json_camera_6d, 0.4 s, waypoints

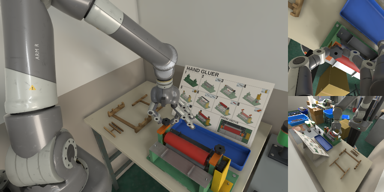R 94 102 721, 10 83 55, 98 2 -22, 28, tips 0 -27 175, 30 108 170, 0 24 178, -30 107 170. Base. Camera 1518, -10 -83 -55
{"arm": {"position": [0.094, 0.102, 0.721], "rotation": [0.195, -0.561, 0.804, 0.975, 0.024, -0.220], "gripper": 0.028, "thumb": [0.000, -0.027, 0.175], "index": [0.030, 0.108, 0.170], "middle": [0.000, 0.024, 0.178], "ring": [-0.030, 0.107, 0.170]}, "base": [0.000, 0.000, 0.000]}

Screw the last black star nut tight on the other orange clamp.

{"arm": {"position": [0.094, 0.102, 0.720], "rotation": [0.870, -0.345, 0.353, 0.482, 0.440, -0.758], "gripper": 0.013, "thumb": [0.000, -0.007, 0.168], "index": [0.030, 0.100, 0.174], "middle": [0.000, -0.008, 0.164], "ring": [-0.030, 0.100, 0.174]}, "base": [0.000, 0.000, 0.000]}
